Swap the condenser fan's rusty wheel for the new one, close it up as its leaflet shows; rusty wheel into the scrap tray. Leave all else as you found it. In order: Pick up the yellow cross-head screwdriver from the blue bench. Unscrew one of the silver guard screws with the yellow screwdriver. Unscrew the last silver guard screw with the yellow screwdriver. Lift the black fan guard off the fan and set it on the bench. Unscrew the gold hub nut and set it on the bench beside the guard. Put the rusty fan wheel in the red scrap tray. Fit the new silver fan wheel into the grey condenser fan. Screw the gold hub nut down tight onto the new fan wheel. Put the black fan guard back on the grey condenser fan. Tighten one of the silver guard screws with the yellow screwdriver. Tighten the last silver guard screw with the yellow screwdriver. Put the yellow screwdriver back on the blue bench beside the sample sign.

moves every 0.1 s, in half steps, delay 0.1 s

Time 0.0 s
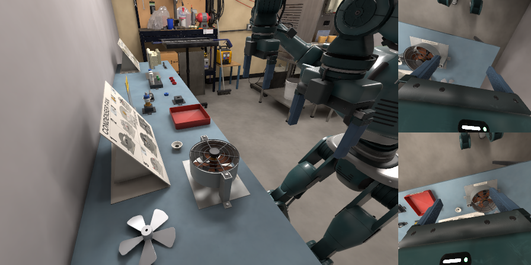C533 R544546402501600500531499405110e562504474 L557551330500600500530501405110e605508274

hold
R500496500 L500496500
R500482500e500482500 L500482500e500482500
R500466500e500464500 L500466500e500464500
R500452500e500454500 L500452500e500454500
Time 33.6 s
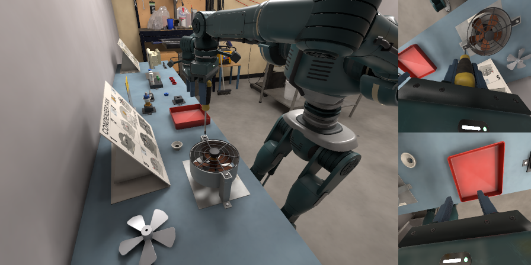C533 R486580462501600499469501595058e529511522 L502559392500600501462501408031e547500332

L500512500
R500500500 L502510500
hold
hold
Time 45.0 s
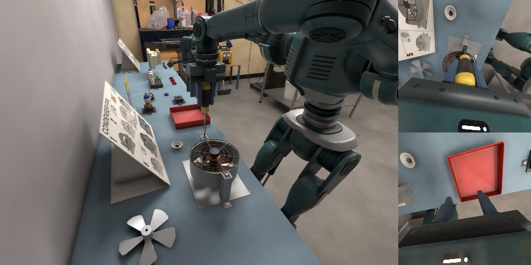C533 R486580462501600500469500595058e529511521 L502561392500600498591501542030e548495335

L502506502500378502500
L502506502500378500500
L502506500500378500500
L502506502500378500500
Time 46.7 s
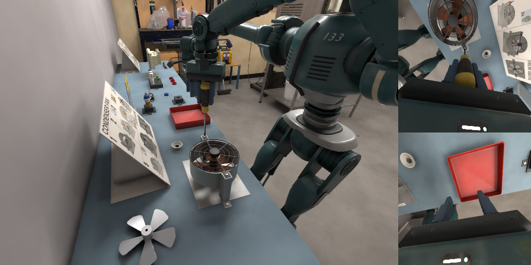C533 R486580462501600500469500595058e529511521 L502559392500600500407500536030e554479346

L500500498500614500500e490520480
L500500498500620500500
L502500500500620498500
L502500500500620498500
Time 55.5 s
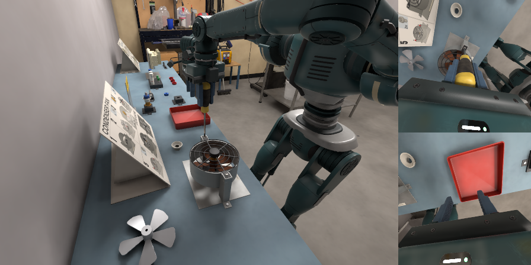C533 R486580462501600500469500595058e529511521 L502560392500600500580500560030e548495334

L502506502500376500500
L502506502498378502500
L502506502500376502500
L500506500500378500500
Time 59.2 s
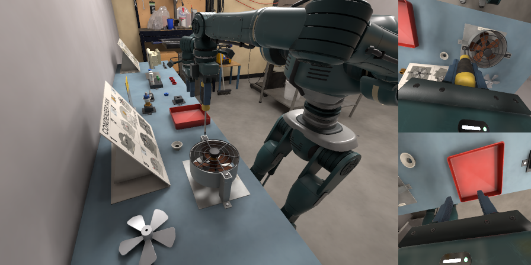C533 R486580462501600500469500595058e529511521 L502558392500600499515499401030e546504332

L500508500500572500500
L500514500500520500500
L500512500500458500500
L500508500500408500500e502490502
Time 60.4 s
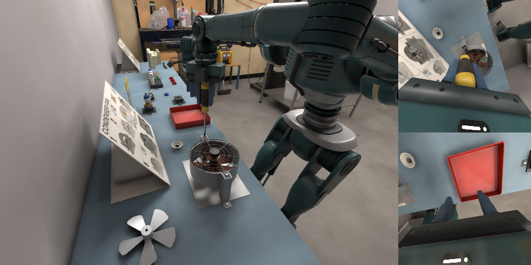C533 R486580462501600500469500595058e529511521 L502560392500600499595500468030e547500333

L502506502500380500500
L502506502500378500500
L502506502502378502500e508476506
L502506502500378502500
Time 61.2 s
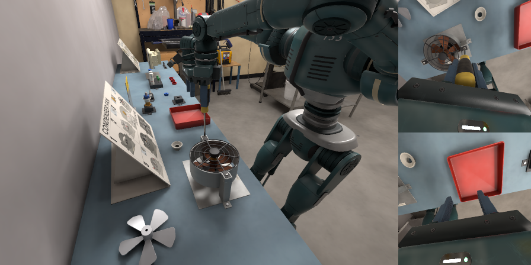C533 R486580462501600500469500595058e529511521 L502560392500600499516500599030e549492336

L500506500500378502500
L500506500500378500500
L500506500500378500500
L500506500500378500500
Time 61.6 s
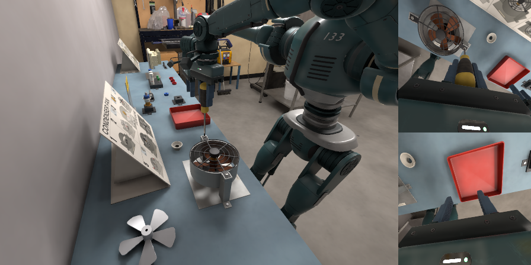C533 R486580462501600500469500595058e529511521 L502560392500600500434500576030e551486339

L500506500498376500500
L500506500498386500500
L500506500500426500500
hold
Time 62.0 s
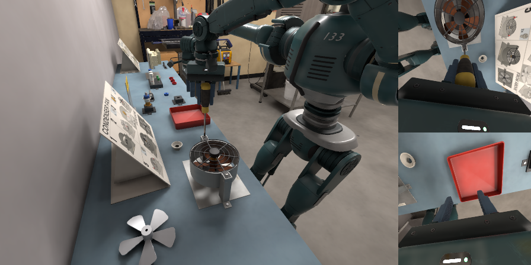C533 R486580462501600500469500595058e529511521 L502560393500600500400500500030e553481344

hold
hold
L500496500500504500500
L500488498500512500500
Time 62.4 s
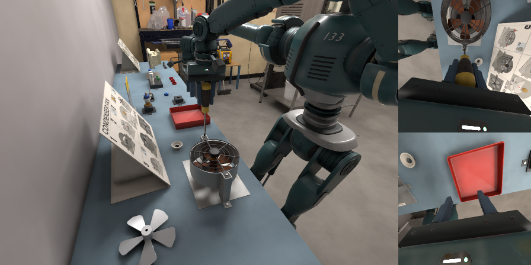C533 R486580462501600500469500595058e529511521 L502560392500600500401500488030e554480345

L500476498500526500500
L502468496500542498500
L504466486500570498500e506498478
L507470476500596498500
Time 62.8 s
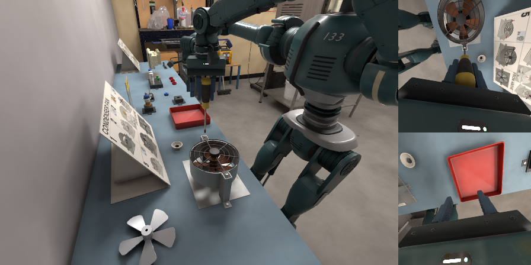C533 R486580462501600500469500595058e529511521 L503555392500600500401500512030e554479343

L511474466500612500500
L511480462500618500500
L511484458500620498500
L513488458500620498500
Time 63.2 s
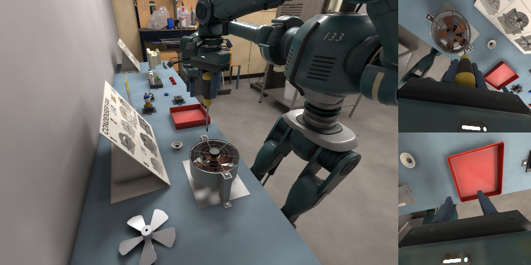C533 R486580462501600500469500595058e529511521 L505550384500600500440500580030e556481334

L513490458500618498500
L513490456500618498500e513518452
L513492456500620498500e513518456
L513494456500620498500
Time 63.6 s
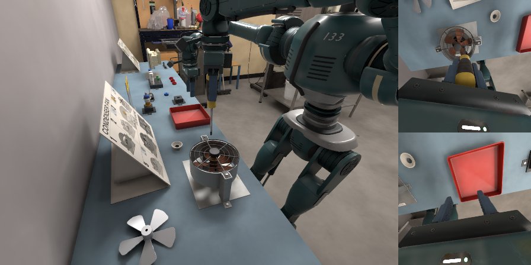C533 R486580462501600500469500595058e529511521 L507548375500600500522500598030e558486323

L515496458500618498500
L513498456500620498500
L513498456502618498500
L513500456502618498500e519524460
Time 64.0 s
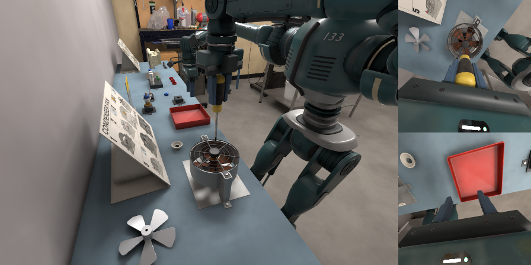C533 R486580462501600500469500595058e529511521 L510547366500600499588500547030e561491313

L513502456500620500500e521520464
L513504458500622500500e519522466
L513506458500618498500e519526466
L511506458500618498500e519526468
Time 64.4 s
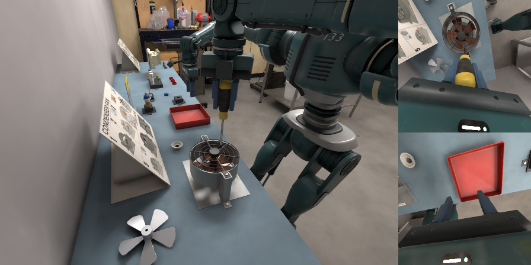C533 R486580462501600500469500595058e529511521 L513548357500600500593500464030e565496305

L513510456500620498500e521530468
L513514460502620498500e521524472
L511522464500614498500
L509526472500604500500
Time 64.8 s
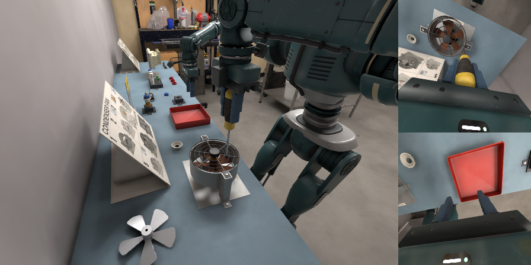C533 R486580462501600500469500595058e529511521 L516550348500600500534500406030e570502298

L506526484500578500500
L502524494500548498500
L500520498500524500500
L500514500500508500500
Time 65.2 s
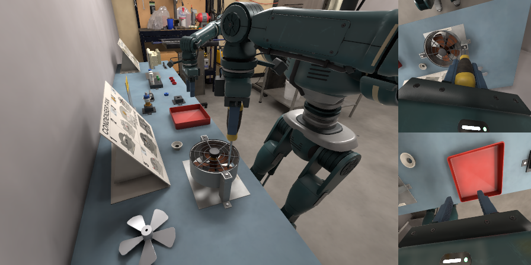C533 R486580462501600500469500595058e529511521 L517556345501600499485500401030e572507295

L500508500
hold
L500502500
hold
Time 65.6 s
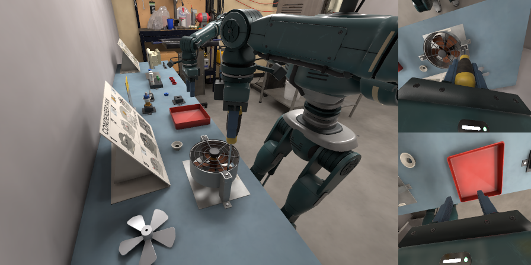C533 R486580462501600500469500595058e529511521 L517557345500600500484500401030e572508295

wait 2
L498506498
L498514498
L500516498
L500514500
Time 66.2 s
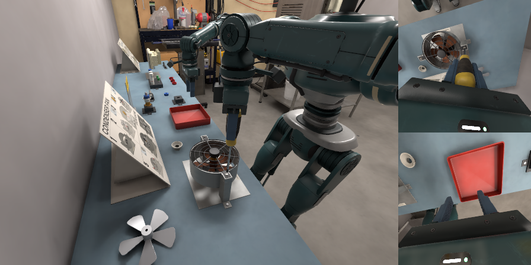C533 R486580462501600500469500595058e529511521 L516559345500600499484500401030e571509295

L500512500
L500510500
hold
hold
L500506498500456500500
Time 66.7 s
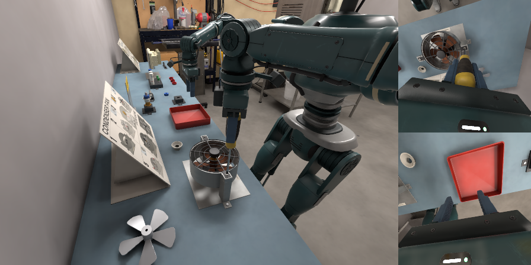C533 R486580462501600500469500595058e529511521 L516561345500600500484500401030e571510295

L500506498500412500500e502494500
L500504498500390500500
L502504500500388500500
L502504500500388500500e502488502
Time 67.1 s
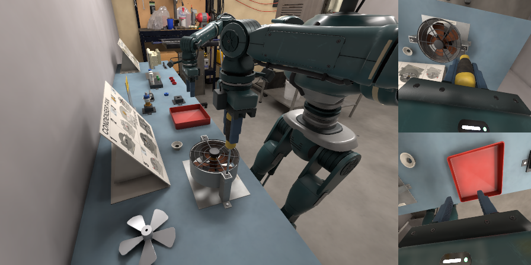C533 R486580462501600500469500595058e529511521 L516561344500600500534500406030e572509294

L502504500500388500500
L500504500500388500500
L500504500500388500500
L500504502500388500500e502488502
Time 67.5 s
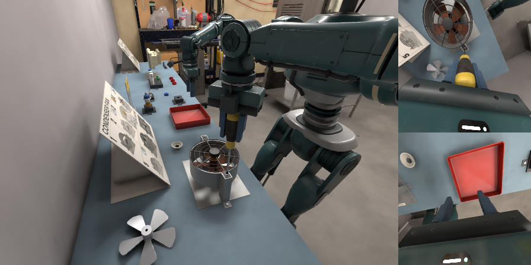C533 R486580462501600500469500595058e529511521 L517561344500600500591500459030e572506295

L500506502500388500500
L500506502500386500500
L500506502500386500500
L500506500500386502500e504484502
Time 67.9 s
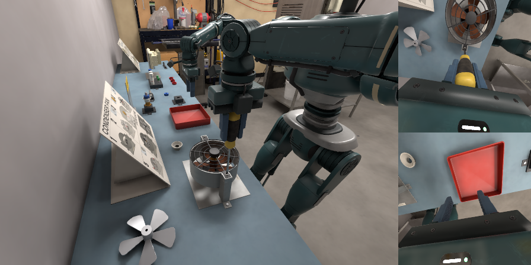C533 R486580462501600500469500595058e529511521 L517561344500600500593500537030e573504295

L500506500500388502500
L500506500500388502500
L500506500500396500500
L498506500500432500500
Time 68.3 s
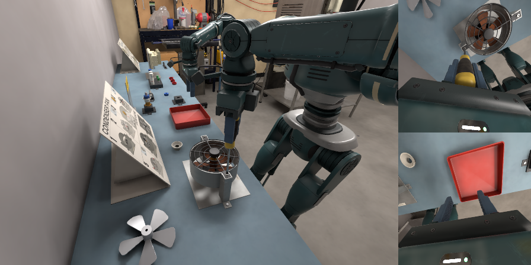C533 R486580462500600500469500595058e529511521 L517561345500600500537500593030e573501296

L498506500500472500500
hold
L500506500
L500504500
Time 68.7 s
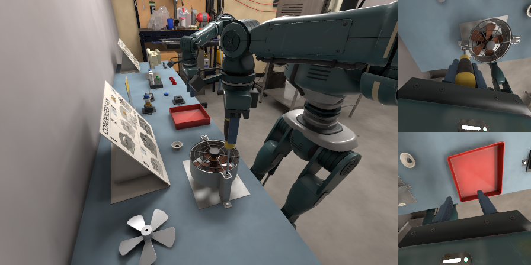C533 R486580462501600500469500595058e529511521 L517561345500600500507500600030e573501296

L500496500
L502488500500508502500
L502486500500546502500
L500492500500586500500e500504498
L498500500500606498500e496508500
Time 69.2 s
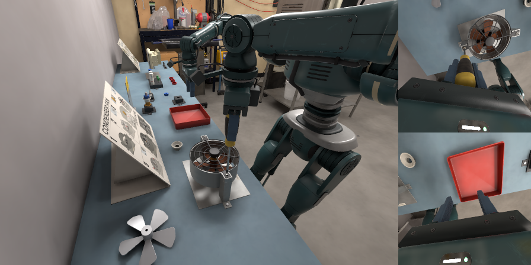C533 R486580462501600500469500595058e529511521 L517559345500600500528500596030e574501295

L498500500500612498500
L500500500502612500500
L500500500502610500500
L500500500500610500500e498508498
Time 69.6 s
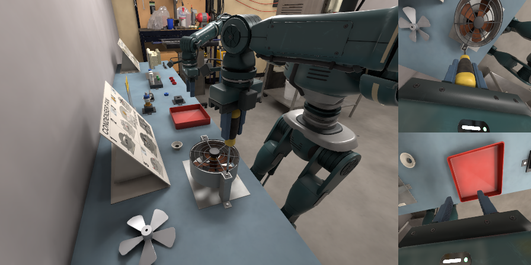C533 R486580462501600500469500595058e529511521 L517559344500600501588500547030e573503295

L498500500500612500500
L498498500500612500500
L500500500500610498500
L500500500500612498500e498506500
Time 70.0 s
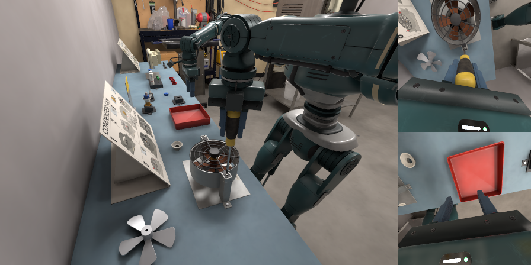C533 R486580462501600500469500595058e529511521 L517559344500600500595500469030e572506295

L498500502502612500500
L498498502502612500500
L500498500500612500500
L500500500500612500500
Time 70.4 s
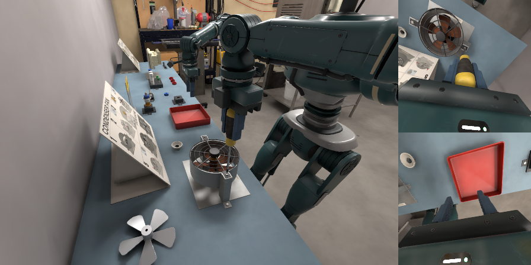C533 R486580462501600500469500595058e529511521 L517559345500600500543500410030e572508295

L500502502500604500500e498506500
L500508502500568500500
L500514500500520500500
L500514500500456500500
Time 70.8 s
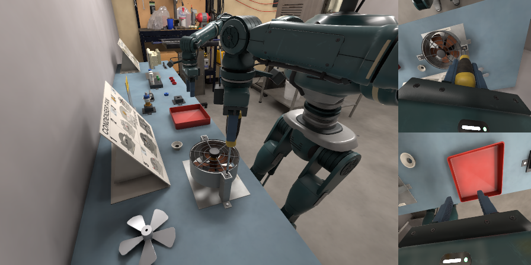C533 R486580462501600500469500595058e529511521 L517560345500600500485500401030e572509295

L500506498500408500500
L502504500500384500500e504488500
L502504498500376500500
L502504500500376500500
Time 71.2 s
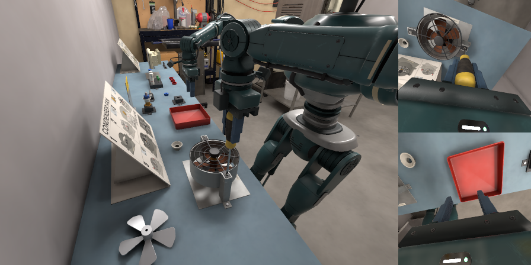C533 R486580462501600500469500595058e529511521 L517561345500600500548500412030e572509294

L502504500500378500500
L502504500500378500500e502488502
L502504500500378500500
L502504500500376500500
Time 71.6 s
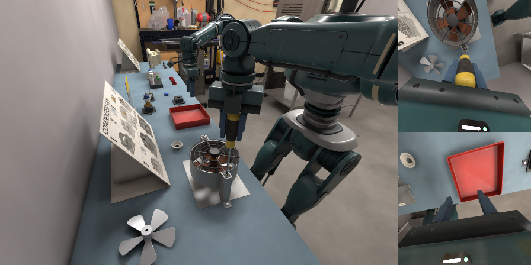C533 R486580462501600500469500595058e529511521 L517561344500600500598500479030e572507295

L502504500500378500500
L500504500500376500500e502486502
L500504500500378500500
L502504502500378500500
